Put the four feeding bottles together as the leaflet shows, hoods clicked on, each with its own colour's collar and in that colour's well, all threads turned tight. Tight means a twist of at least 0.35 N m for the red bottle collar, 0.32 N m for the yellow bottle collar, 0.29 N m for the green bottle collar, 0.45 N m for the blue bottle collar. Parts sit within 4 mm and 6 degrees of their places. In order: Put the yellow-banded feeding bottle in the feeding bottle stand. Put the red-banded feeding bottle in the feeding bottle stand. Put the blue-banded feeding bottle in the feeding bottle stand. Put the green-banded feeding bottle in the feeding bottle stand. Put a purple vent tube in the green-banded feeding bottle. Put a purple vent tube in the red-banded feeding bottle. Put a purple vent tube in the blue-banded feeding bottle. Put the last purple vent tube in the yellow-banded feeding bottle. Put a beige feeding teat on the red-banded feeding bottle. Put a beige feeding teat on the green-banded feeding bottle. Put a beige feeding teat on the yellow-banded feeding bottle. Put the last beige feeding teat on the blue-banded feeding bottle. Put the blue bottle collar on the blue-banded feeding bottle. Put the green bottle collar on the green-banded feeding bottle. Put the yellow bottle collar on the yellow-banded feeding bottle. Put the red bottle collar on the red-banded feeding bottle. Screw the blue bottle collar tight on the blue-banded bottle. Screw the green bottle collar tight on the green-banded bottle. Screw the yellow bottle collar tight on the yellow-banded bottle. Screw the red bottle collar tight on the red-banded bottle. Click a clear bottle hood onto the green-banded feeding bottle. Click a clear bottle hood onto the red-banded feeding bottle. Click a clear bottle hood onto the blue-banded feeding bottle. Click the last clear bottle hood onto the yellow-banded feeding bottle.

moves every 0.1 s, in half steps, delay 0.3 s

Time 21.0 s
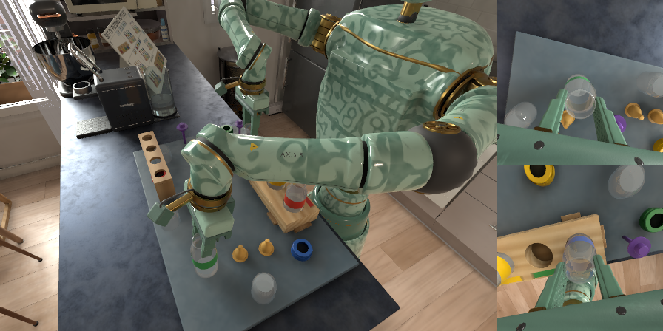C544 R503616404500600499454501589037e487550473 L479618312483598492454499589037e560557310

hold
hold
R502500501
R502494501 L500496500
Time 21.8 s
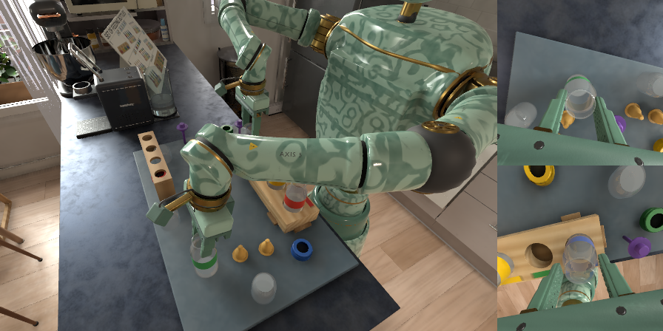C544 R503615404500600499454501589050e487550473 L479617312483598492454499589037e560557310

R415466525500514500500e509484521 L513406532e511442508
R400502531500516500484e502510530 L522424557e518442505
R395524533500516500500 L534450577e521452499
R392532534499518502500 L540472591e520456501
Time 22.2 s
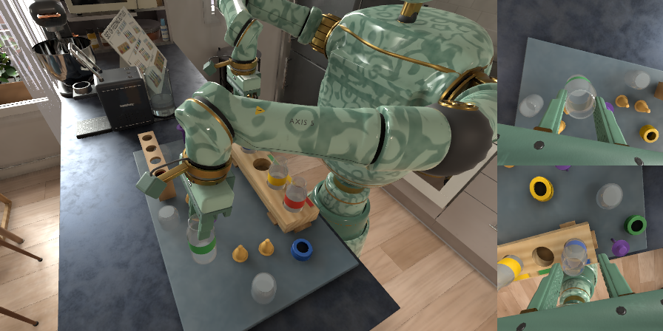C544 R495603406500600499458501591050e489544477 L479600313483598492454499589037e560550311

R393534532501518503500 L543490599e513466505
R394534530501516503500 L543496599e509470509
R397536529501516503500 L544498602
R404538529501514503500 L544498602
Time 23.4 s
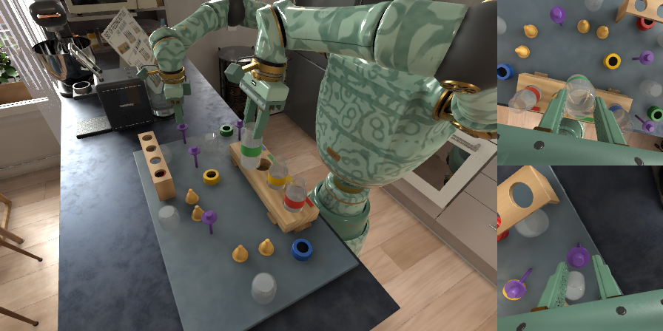C544 R448618420500600499482501598034e487554480 L505591371483598492454499589037e564527322

L515562535
L507552513
L502528501
L503510499
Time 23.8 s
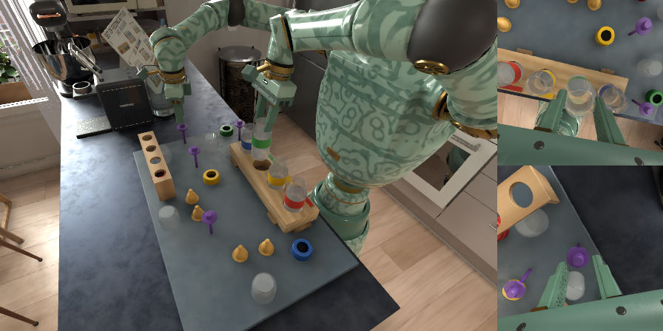C544 R448618420500600499482501598034e487554480 L511600386483598491453500589037e559525331

hold
R502500501
hold
hold
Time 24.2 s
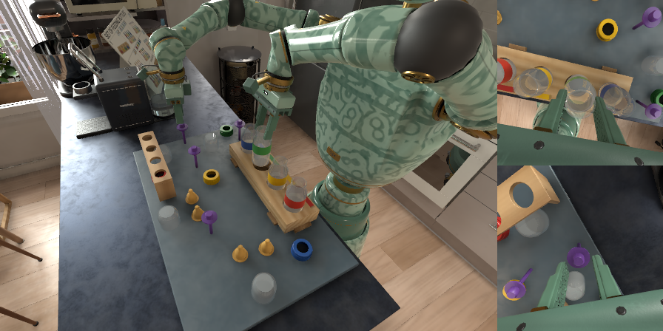C544 R448618420500600499482501598034e487554480 L512605386483598492454499589037e557529332

hold
R501500498
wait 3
R503512499 L506504501
R505524498 L510512498
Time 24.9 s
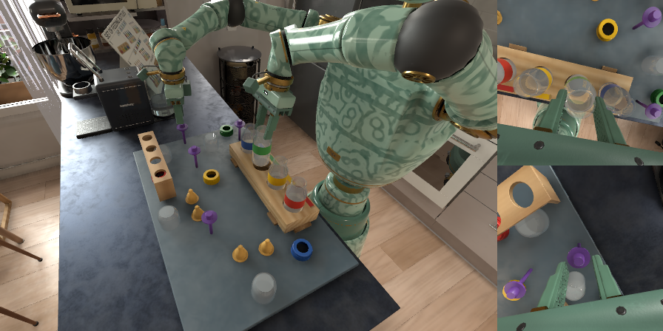C544 R448619420500600499482501598034e487554480 L511605386483598492454499589037e557529332

R505526498 L507520499
R503518499 L503526499501502498500
R501512498 L502534501
R500506500500500500473 L502538501500500500500
L502532501
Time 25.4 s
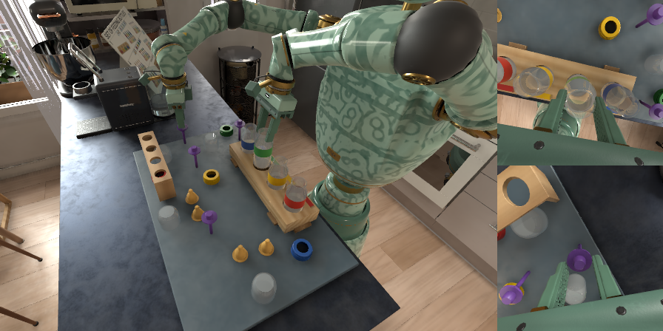C544 R448622419500600499482501598034e487556479 L513607386483598492453499589037e557529332

L502522501
L502510501
hold
hold
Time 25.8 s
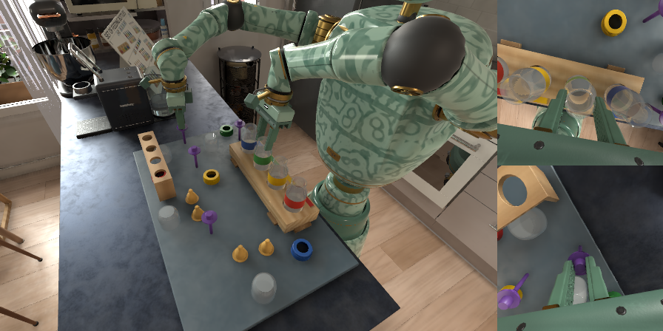C544 R448624419500600499482501598016e487557479 L513615386484598492454499589037e554533332

L501502498500500500513
hold
hold
hold
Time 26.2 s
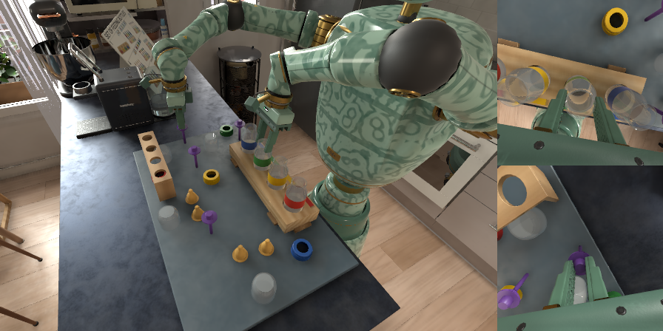C544 R448624419500600499482501598016e487557479 L513616386483598492454499589037e554534332

R509486496 L502484501
R522464489 L502460501
R543444478500498500500 L494438490
R565434466499496497500 L484428471
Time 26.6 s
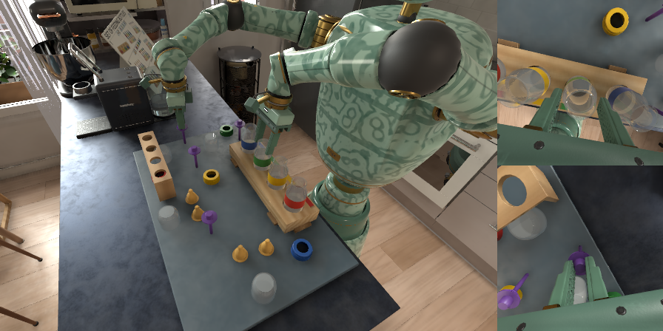C544 R448624419500600499482501598016e487557479 L513616386484598492454499589050e554534332

R580434459501494498500 L469444448
R586436452501494498500 L455474427
R588438453500494500500 L448504414500500500484
R588440453501494498500 L447520411
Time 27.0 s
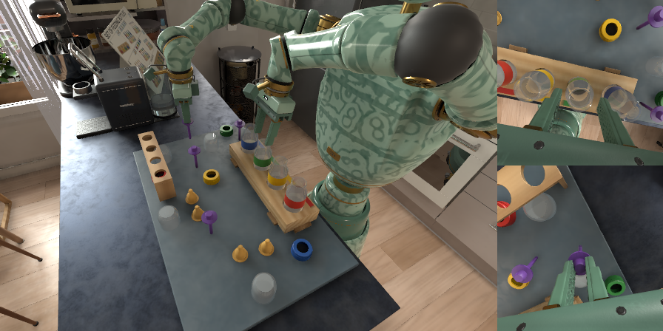C544 R456614415500600499481501598016e488552480 L511605383483598492454499589050e558529330

R589440454499494497500 L447524411
R590440452499494497500 L447526411
R590440452500494500500 L447526411497500501500
R590438452500494500500 L447528411
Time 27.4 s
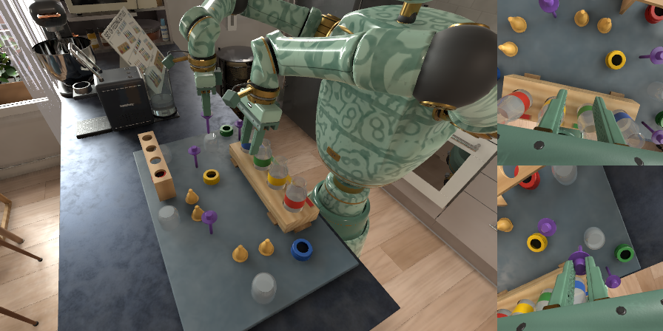C544 R474601406499600499476501597016e489544476 L501604367483598493454499589034e560534321

R590440452500494500500 L448528414
R591446451499494497500 L451530418
R585474454499494497500 L459530431
R574520462 L471530451
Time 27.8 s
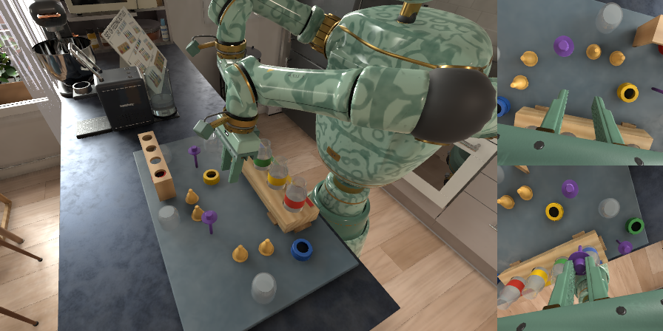C544 R492589396499600499472501596016e491536468 L489609349484598492454499589034e559543316

R551564475500496500500 L483522473
R525594491 L491510491
R506594501
R501578503
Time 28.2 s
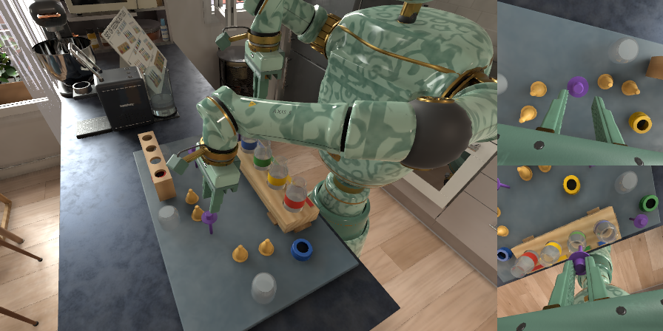C544 R509584387500600499469501595016e494533457 L480616334484598492454499589034e557552315

R501548503
R502522501
hold
hold
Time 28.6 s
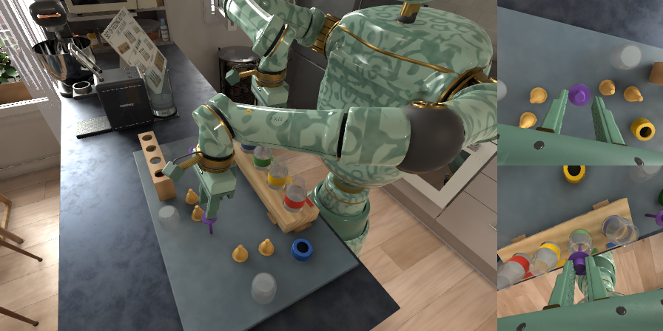C544 R512602385500600499468501595016e490542454 L479617333483598492454499589034e557553315

hold
R502508501499500497500 L502516501
R504518502 L503530504501500498500
R502522501499500497500 L501534503
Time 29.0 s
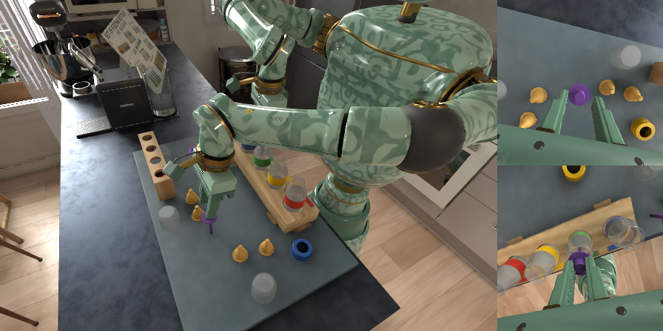C544 R512605385500600499468501595016e490544454 L479617333483598492454499589034e557553315

R501520503 L500522500
R501514503 L502514501
R502508501 L502506501
hold
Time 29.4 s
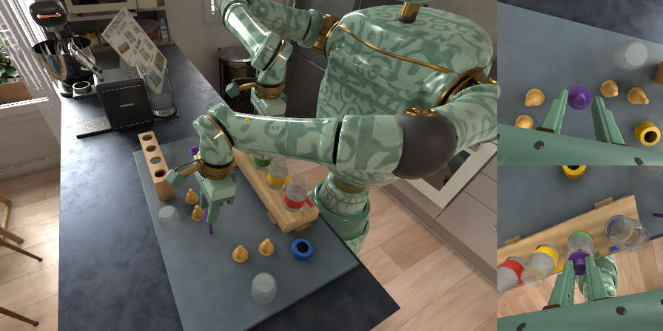C544 R512609385502600499468502595016e489546454 L479623333484598492454499589034e556556315

hold
L502500501500500500473
hold
hold
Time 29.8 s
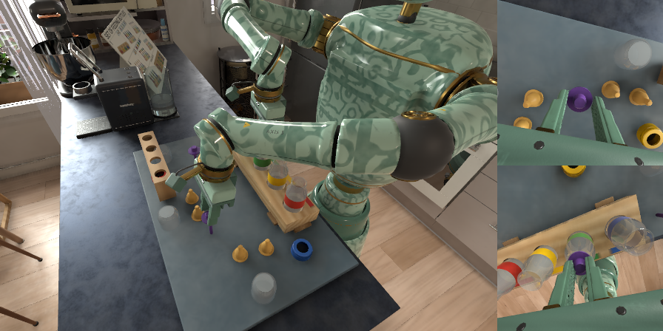C544 R512610386501600498468502595016e489547454 L479624333484598492454499589034e556557315

hold
L500498500
hold
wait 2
R502500501500500500514
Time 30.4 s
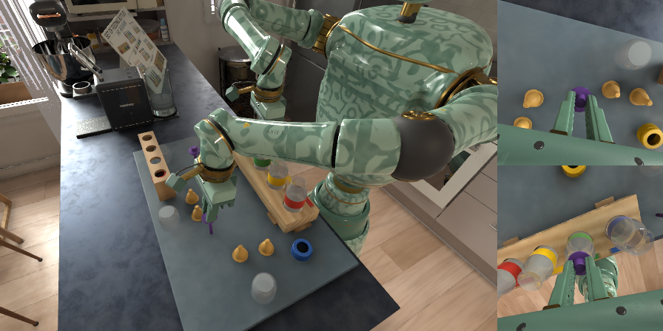C544 R512610386502600498468502595016e489547454 L479624333484598492454499589015e556557315

hold
hold
hold
R500484500 L508486502
R499456502 L519464507
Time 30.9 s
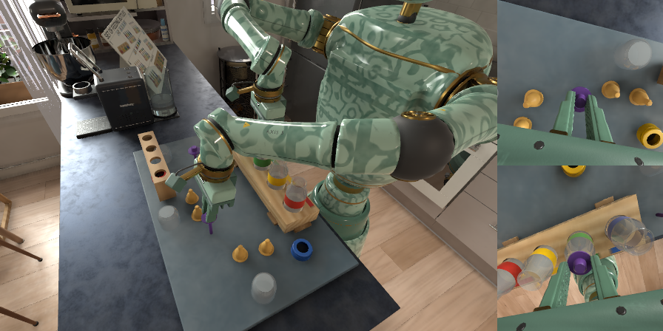C544 R513610386502600498468502595030e489547454 L479624333484598492454499589015e556557315

R491442522500498500500 L536442512
R478448556500494500500 L558428519500500500500
R465474583500492500504 L573426525
R460506599500490500500 L581426527
R459528600502488501500 L583430527
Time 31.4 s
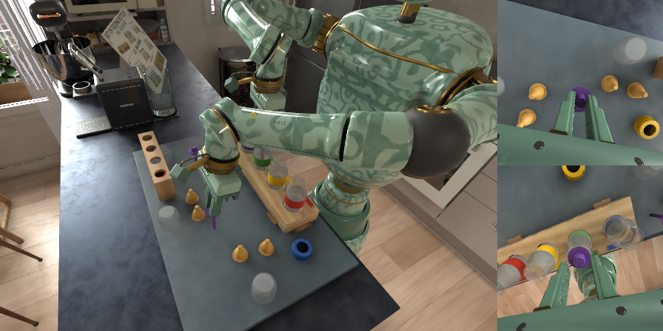C544 R512603387502600499467502594030e490543456 L483618335483598492454499589015e559552313

R459538600502490501500 L583430527e557436482
R459544596502490501500 L584430526501500498500e556438488
R461552592502490501500 L583430527
R470554575502492501500 L584432528
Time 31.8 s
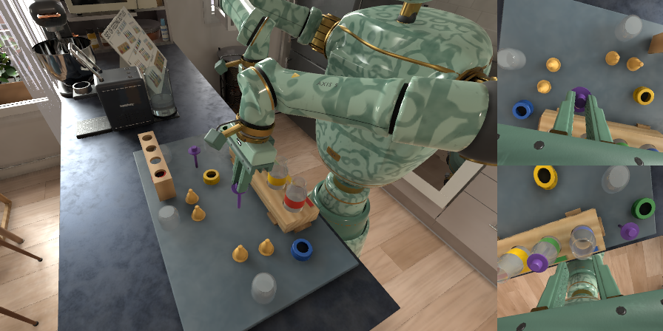C544 R504603406501600498461502592034e489544477 L499603340482598492454499589015e570539306

R481552549 L587434528
R492538523502498501500 L584462526
R498520508 L570512521
L548558516
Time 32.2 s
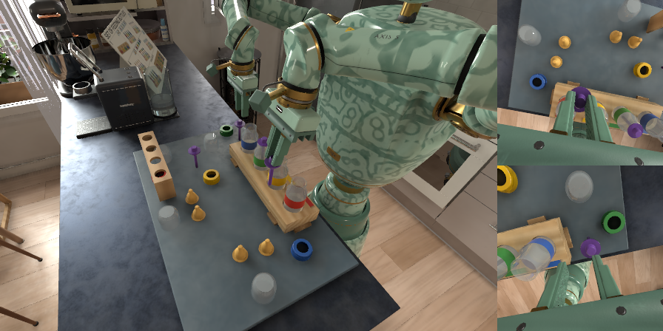C544 R496613424501600498455502589034e492550496 L516589345482598492455499589015e582527304

L523588508
L506588501
L502572501
L502544501
